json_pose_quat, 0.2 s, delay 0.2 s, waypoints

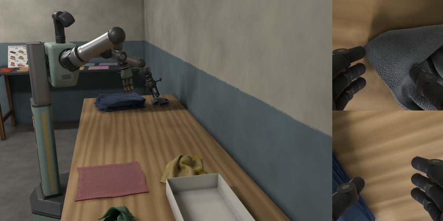R 453 -220 199, 25 -4 -97, -50 -86 -9, 60, tips 0 -39 145, 23 38 146, 0 38 146, -23 38 147. L 793 87 40, 37 -9 -93, -24 -97 -1, 56, tips 0 37 145, 23 -36 147, 0 -36 146, -23 -36 147. Base. Camera -278 -2178 674, 44 85 -29, 89 -46 0
{"right": {"position": [0.453, -0.220, 0.199], "rotation": [0.011, -0.956, 0.263, -0.125], "gripper": 0.060, "thumb": [0.000, -0.039, 0.145], "index": [0.023, 0.038, 0.146], "middle": [0.000, 0.038, 0.146], "ring": [-0.023, 0.038, 0.147]}, "left": {"position": [0.793, 0.087, 0.040], "rotation": [0.020, 0.974, -0.120, 0.192], "gripper": 0.056, "thumb": [0.000, 0.037, 0.145], "index": [0.023, -0.036, 0.147], "middle": [0.000, -0.036, 0.146], "ring": [-0.023, -0.036, 0.147]}, "base": [0.000, 0.000, 0.000]}

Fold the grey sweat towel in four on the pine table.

{"right": {"position": [0.454, -0.221, 0.200], "rotation": [0.013, -0.958, 0.258, -0.128], "thumb": [0.000, -0.040, 0.145], "ring": [-0.023, 0.038, 0.146]}, "left": {"gripper": 0.052, "thumb": [0.000, 0.035, 0.145], "index": [0.023, -0.035, 0.147], "middle": [0.000, -0.035, 0.146], "ring": [-0.023, -0.035, 0.147]}, "base": [0.000, 0.001, 0.000]}
